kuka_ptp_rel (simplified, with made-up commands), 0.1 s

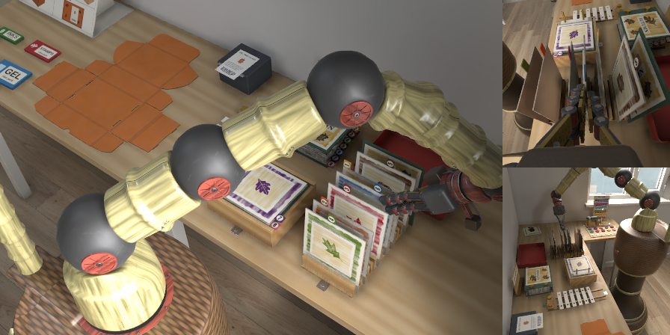R joints 40 60 -4 83 31 78 -144, 558 -266 972, -6 71 -71, 100 -2 -10, 1. Torso joints 321. Base. Camera -253 -620 2075, 49 45 -75, 61 -79 -8

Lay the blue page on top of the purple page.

PTP_REL {A1 0.21, A2 -0.76, A3 -0.18, A4 -0.16, A5 1.14, A6 2.49, A7 0.23}
GRIP(0.1)
